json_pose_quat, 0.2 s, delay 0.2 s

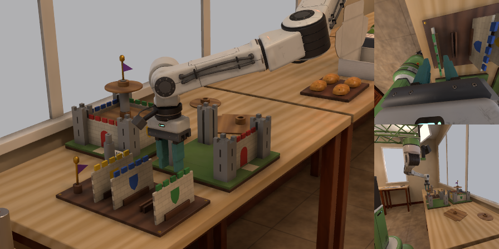R 485 523 145, -4 0 -100, 100 -1 -4, 34. Base. Camera -371 1609 771, 56 -75 -35, -81 -59 -2
{"arm": {"position": [0.485, 0.523, 0.145], "rotation": [0.014, -0.710, -0.704, 0.014], "gripper": 0.034}, "base": [0.000, 0.000, 0.000]}

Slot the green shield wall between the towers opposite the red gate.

{"arm": {"position": [0.486, 0.520, 0.138], "rotation": [0.015, -0.709, -0.704, 0.013]}}
